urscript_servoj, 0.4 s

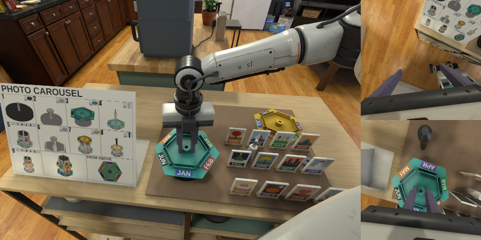R joints 104 43 -115 107 -85 72 -97, 442 -203 899, 0 0 -100, -39 -92 0, 27. L joints -15 132 29 96 131 -93 23, 403 362 1175, 0 0 -100, 0 -100 0, 128. Torso joints 377. Base. Head -26 44. Camera 144 -36 1350, 65 -32 -69, -44 -90 0
servoj([1.8075, 0.7578, -2.0140, 1.8631, -1.4817, 1.2581, -1.6900]) # right
rq_move(201) # right
servoj([-0.2603, 2.3004, 0.5032, 1.6680, 2.2835, -1.6297, 0.4037]) # left
rq_move(0) # left
set_torso([0.377])
set_base([0.000, 0.000, 0.0000])
set_head([-0.4545, 0.7670])

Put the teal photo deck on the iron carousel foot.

servoj([1.7738, 0.7503, -2.0255, 1.8563, -1.5124, 1.2301, -1.6814]) # right
rq_move(255) # right
set_base([0.000, 0.000, 0.0001])
